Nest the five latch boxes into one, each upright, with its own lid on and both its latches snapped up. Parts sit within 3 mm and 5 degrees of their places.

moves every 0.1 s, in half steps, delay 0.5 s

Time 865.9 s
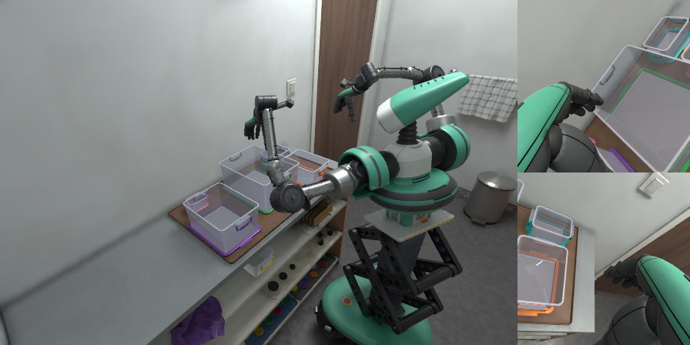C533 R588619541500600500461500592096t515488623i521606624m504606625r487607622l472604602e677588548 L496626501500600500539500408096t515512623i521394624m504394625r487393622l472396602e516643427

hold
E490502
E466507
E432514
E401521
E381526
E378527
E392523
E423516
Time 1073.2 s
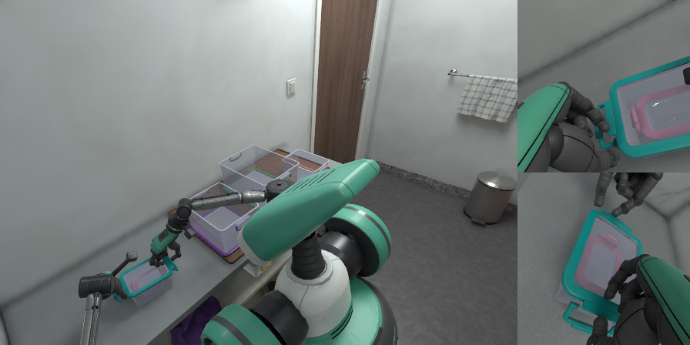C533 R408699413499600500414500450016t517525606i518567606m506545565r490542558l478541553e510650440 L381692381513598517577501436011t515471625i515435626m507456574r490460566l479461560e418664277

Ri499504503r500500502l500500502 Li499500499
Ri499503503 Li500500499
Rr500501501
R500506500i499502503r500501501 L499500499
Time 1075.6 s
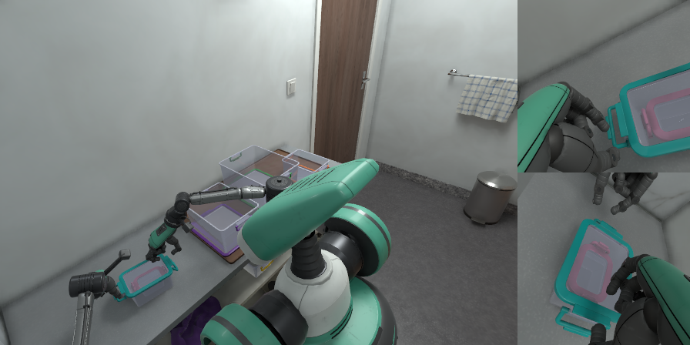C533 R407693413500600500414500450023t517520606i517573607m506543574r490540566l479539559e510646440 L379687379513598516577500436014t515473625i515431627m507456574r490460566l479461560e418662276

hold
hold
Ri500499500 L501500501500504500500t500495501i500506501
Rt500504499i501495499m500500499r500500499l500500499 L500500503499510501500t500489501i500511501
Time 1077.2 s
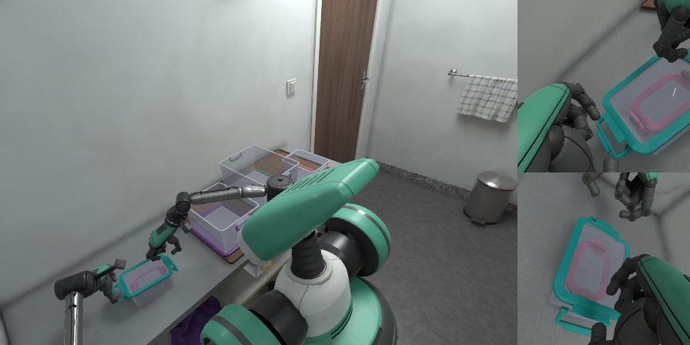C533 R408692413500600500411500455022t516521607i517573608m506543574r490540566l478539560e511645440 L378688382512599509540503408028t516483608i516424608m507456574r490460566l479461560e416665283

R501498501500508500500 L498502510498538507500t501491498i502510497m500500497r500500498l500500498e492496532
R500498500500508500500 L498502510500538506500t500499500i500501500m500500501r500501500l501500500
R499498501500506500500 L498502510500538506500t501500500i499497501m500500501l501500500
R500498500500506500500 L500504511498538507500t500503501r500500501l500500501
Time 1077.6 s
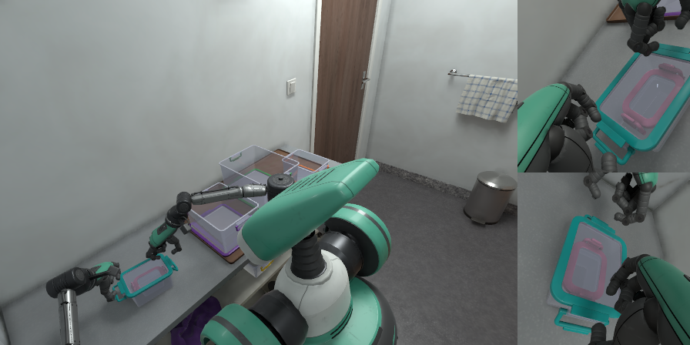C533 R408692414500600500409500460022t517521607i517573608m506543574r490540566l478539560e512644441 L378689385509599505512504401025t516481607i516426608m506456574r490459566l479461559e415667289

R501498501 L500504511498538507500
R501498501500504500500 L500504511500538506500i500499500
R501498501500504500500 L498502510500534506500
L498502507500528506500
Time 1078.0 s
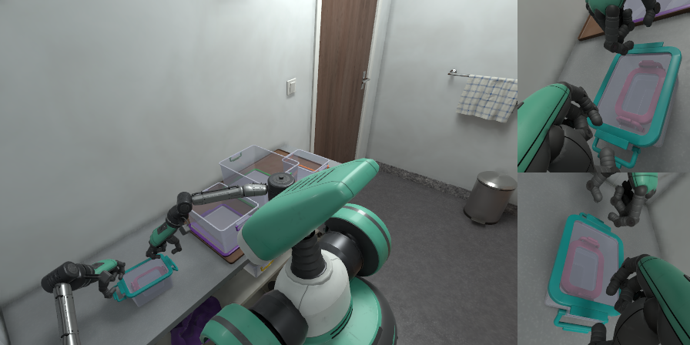C533 R408692414500600500407500464022t517521607i517573608m506543574r490540566l478539560e512644441 L377690387506600502483503401019t516478606i517430607m506457574r490460566l479461559e413667297

R500498500500502500500 L501502504498520504500
R500500500500502500500 L500500503500514503500
hold
hold
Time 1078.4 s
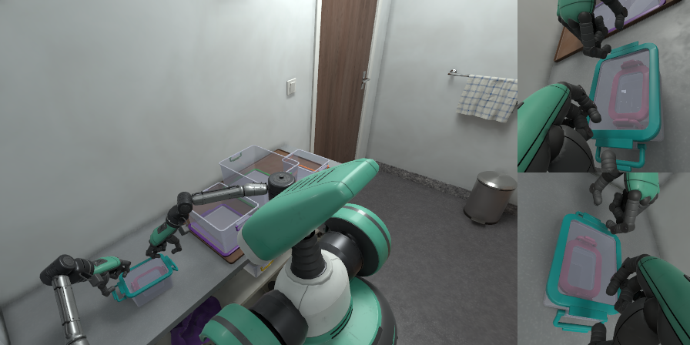C533 R408692414500600500405500467022t517521607i517573608m506543574r490540566l478539560e512643441 L377691389502600501457502410022t517479607i517427607m506456574r490460566l479461560e412666306

hold
R502504496 L501504501
R500510494 L501510501497500500500
R499520493500502500500 L501520501
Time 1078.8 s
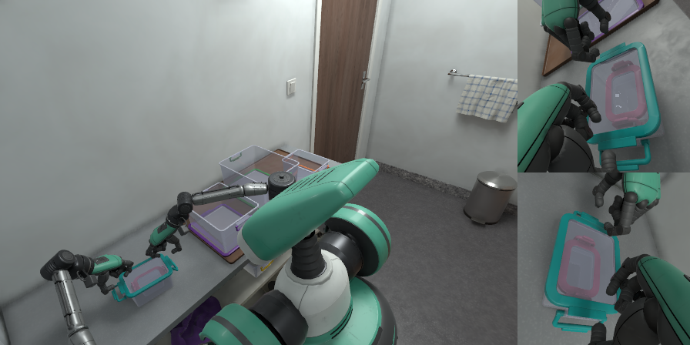C533 R408692414500600500405500469022t517521607i517573608m506543574r490540566l478539560e513643442 L376691390500600501447501415022t517479607i517427607m506456574r490460566l479461560e412665310

R499526493e499504499 L501526501
R499528496 L501526499
R501524499 L501522499
R500516500 L500514500
R500510500 L500508500
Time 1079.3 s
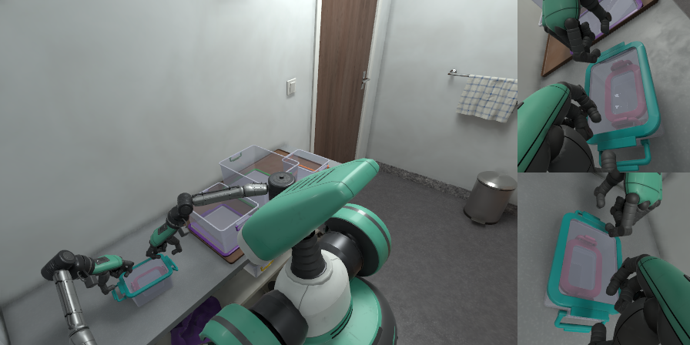C533 R408693414500600500405500469022t517521607i517573608m506543574r490540566l478539560e512644441 L377693390500600500447500415022t517479607i517427607m506456574r490460566l479461560e412665310

hold
hold
Rt500503500i500498501 Lt500497500i500502502
Rt500505500i500496501 Lt500495500i500504501
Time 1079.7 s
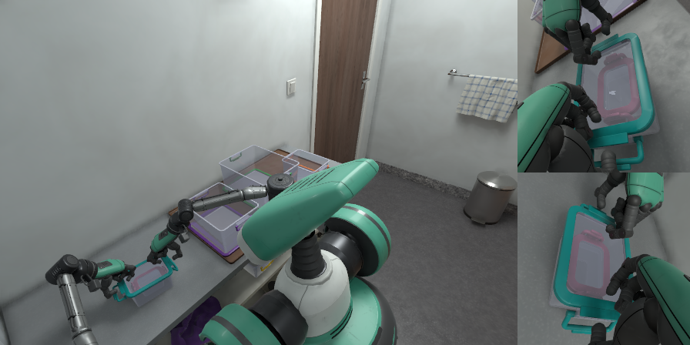C533 R407699413500600500405500469022t517521607i517573608m506543574r490540566l478539560e512645441 L377698390500600500447500415022t517479607i517428607m506456574r490460566l479461560e413667310

Rt501505500
Ri501496501 Lt501497500i501504501
Ri500496501 Li500504501
Rt500502500i500496501 Lt500498500i500504501
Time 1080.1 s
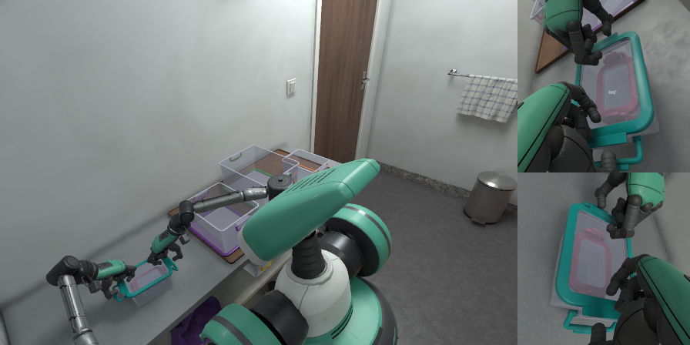C533 R407699413500600500405500469021t517521607i517572607m506543574r490540566l478539560e512646441 L377698390500600500448500415021t517478607i517428606m506456574r490460566l479461560e413667310

Rt500502500i500496501 Lt500499500i500504501
Rt500503499i500501500 Lt499503500i500504501
Rt500500499i500498499 Lt500499499i500502500m500500499
Rt500502498i501496498m500500498r500500498l501500498 Lt501496498i501504499m500500497r500500497l500500498
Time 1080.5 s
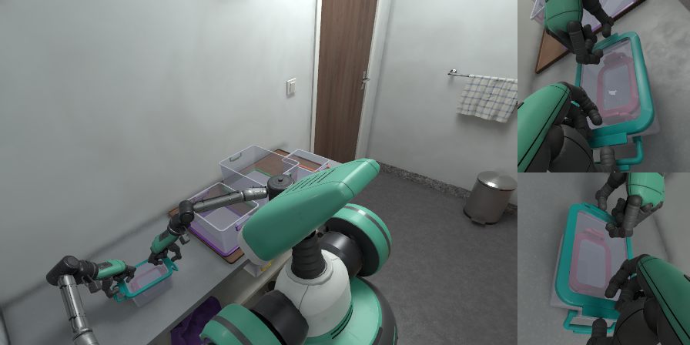C533 R407699413500600500405500469014t517526607i518567607m506543574r490540566l478539560e512646441 L377698390500600500448500415014t517474607i518433607m506456574r490460566l479461560e413667310

Rt500504498i501492498m500500497r500500497 Lt501492497i501505497l501500497
Rt500506498i501492498m500500497l501500497 Lm500500497
Ri501492498m500500497r500500497 Lt501494498i501507498m500500497r500500497l501499497
R503502503t501506498m500500497r500500497l500500497 L500502497m500500497
R503498503m500500497 L499500499m500500497r500500497l500500498
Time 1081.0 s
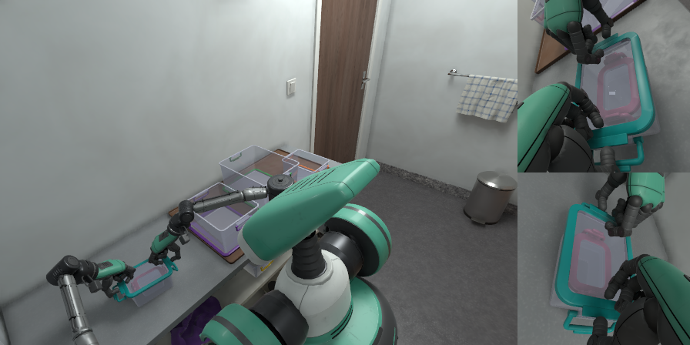C533 R407699413500600500405500469013t517528606i517567607m506543574r490540566l478539560e512646441 L377698390500600500447500415013t517474606i518435607m506456574r490460566l479461560e413667310

R501492501m500500497r500500497l500500498 L499494499m500500497r500500497l500500498
R501486501m500500497r500500497l500501498 L499486499
R501476501 L499476499i501509497m500500497r499499497l500499498
R501468501m500500497r499501498l500501498 L499468499
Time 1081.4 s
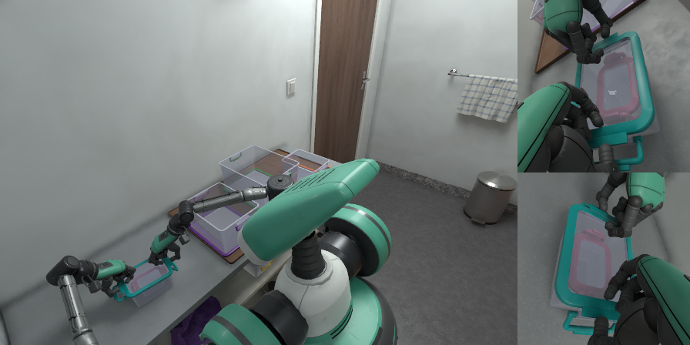C533 R407699413500600500405500469011t517528606i517566607m506544571r491540563l479539557e512646441 L377698390500600500447500415011t517471605i518435607m506456570r491460562l479460556e413667310

R501464501 L500464500500500500500i501508496m500500497l500499498
R501466501 L500468500
R501474501t502505499i502491496m500501498r500501499l500501498 L499474499m500499498r500499499l500499499
R503484500 L499482499
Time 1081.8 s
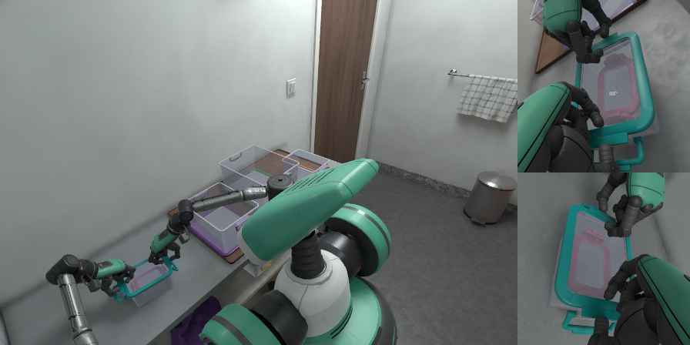C533 R407697413500600500405500469011t517529606i517566608m506544567r491540559l479540554e512645441 L377696390500600499447500415011t517471606i518434608m506456567r491460559l479460554e413666310

R503492500
Rr500501499 Lt501496499r500498499
hold
hold
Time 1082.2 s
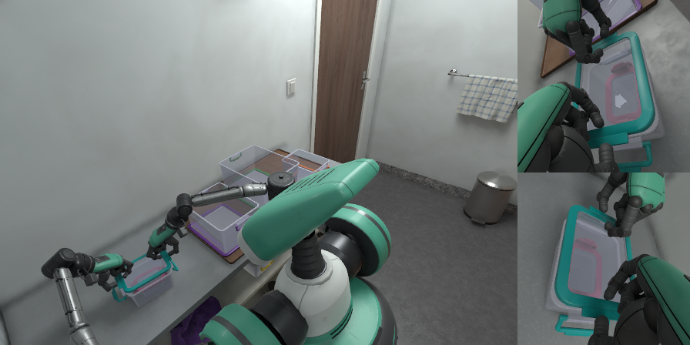C533 R407690413500600500405500469011t517529606i517566608m506544564r490541558l478541552e512642441 L377690390500600500447500415011t517471606i518435608m506456564r490459557l478459552e412664311

B502501500
B507506499
B515513499
B523519499
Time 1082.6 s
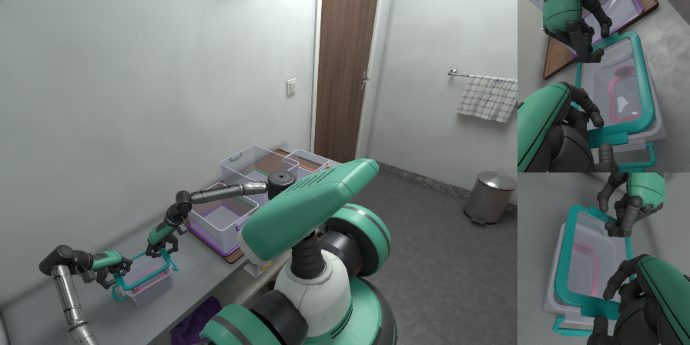C533 R407689413500600500405500469011t518529606i518566608m506545563r490542556l478542551e512642441 L377688390500600499447500415011t517471606i518435608m506455563r490457556l478458551e412663311

L490506498 B528524498
B530526498
B530526498
B528523498
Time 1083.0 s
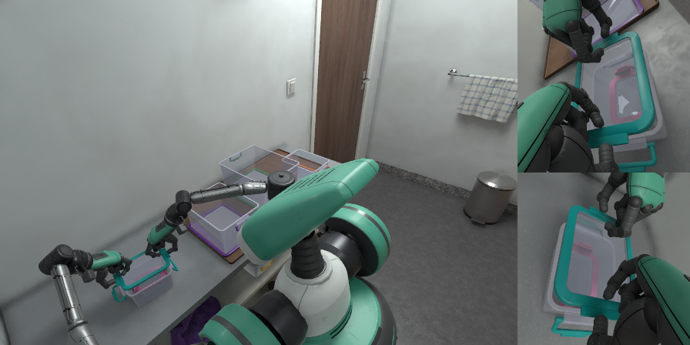C533 R406688413500600500405500469011t518529606i518566608m506545563r490542556l478542551e509641441 L375687391500600499447499415011t517471606i518435608m506455563r490457556l478458551e408663312

B523520498
B516514499
B509507500
hold
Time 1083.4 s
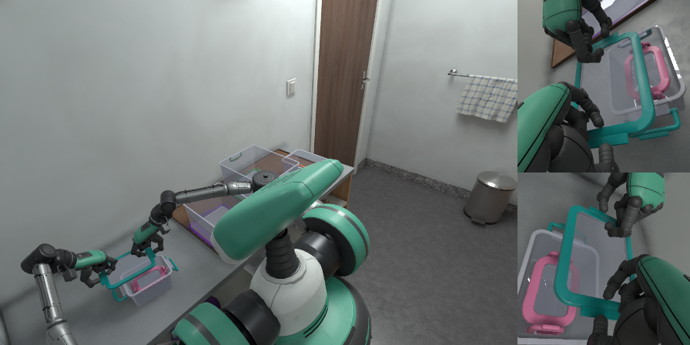C533 R390689415500600500405500470011t518529606i518566608m506545563r490542556l478542551e493642443 L359689392500600499446500416011t517471606i518435608m506455563r490457556l478458551e392663313

hold
hold
hold
hold
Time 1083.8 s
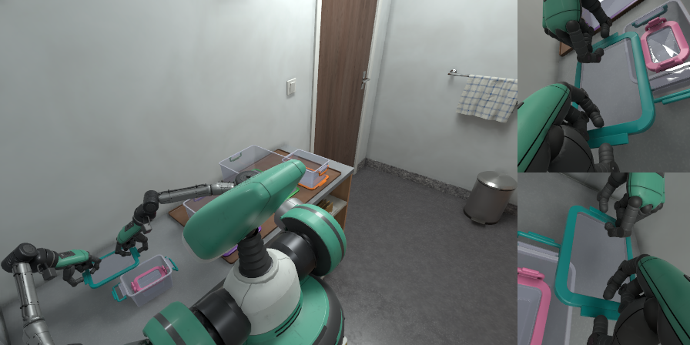C533 R378689416501600500405501470011t518529606i518566608m506545563r490542556l478542551e483642443 L347689394501600499446500416011t517471606i518435608m506455563r490457556l478458551e382663314

hold
hold
hold
hold
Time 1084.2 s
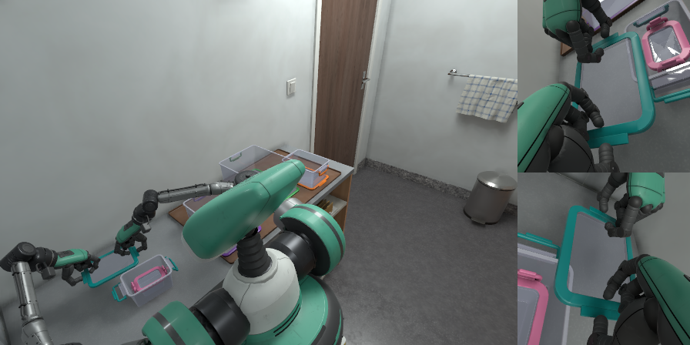C533 R379689416500600500405500470011t518529606i518566608m506545563r490542556l478542551e484641443 L348688394500600499446499416011t517471606i518435608m506455563r490457556l478458551e382663314

hold
R500498511500498500500 L501496507500498500500
R501496527499496501500 L504492518500496500500i501509495
R501494544497494500500 L505490534500492500500
